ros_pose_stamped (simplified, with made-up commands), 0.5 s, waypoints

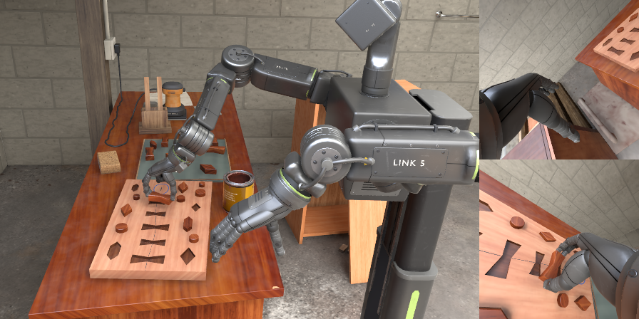R 564 -39 78, 0 0 -100, 95 -31 0, 56, tips 13 5 104, 20 74 105, 5 73 105, -9 35 48, -18 35 43. L 353 447 272, 0 0 -100, -100 0 0, 81, tips 13 10 103, 18 -89 104, 3 -90 105, -11 -90 102, -24 -88 86. Base. Camera 393 1040 720, -3 -90 -44, -100 1 4
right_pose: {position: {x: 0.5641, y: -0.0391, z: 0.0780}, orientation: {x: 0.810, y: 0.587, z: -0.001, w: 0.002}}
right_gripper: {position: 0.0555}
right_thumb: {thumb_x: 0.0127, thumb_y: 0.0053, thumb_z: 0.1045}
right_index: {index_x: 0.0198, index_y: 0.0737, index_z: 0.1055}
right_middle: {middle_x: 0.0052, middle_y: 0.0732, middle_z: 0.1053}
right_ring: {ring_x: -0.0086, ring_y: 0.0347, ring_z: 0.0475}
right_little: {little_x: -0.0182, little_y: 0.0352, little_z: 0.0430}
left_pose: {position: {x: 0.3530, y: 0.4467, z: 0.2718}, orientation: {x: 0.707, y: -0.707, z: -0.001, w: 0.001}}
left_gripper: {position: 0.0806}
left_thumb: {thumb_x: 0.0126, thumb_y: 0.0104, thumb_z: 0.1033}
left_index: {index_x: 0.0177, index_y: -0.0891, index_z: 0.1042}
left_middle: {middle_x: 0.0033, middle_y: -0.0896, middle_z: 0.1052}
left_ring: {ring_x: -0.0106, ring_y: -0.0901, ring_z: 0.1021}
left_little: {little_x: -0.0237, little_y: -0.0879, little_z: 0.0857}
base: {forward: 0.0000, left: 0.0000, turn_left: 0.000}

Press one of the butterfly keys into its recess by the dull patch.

right_pose: {position: {x: 0.5616, y: 0.0883, z: 0.0739}, orientation: {x: 0.716, y: 0.698, z: 0.000, w: 0.000}}
right_gripper: {position: 0.0407}
right_thumb: {thumb_x: 0.0137, thumb_y: 0.0175, thumb_z: 0.1045}
right_index: {index_x: 0.0190, index_y: 0.0678, index_z: 0.1054}
right_middle: {middle_x: 0.0052, middle_y: 0.0662, middle_z: 0.1045}
right_ring: {ring_x: -0.0088, ring_y: 0.0346, ring_z: 0.0476}
right_little: {little_x: -0.0179, little_y: 0.0352, little_z: 0.0429}
left_pose: {position: {x: 0.3528, y: 0.4466, z: 0.2719}, orientation: {x: 0.707, y: -0.707, z: 0.000, w: 0.002}}
base: {forward: 0.0000, left: -0.0001, turn_left: 0.000}
